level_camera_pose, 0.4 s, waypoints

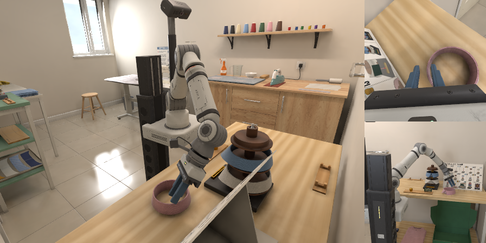R -37 429 482, -53 81 -23, -22 13 97, 26. Base. Camera 500, -1 36 93, 100 3 0
R491607370447581477478513597026 B500500500

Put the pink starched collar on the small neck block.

R490615371447581477478513597026
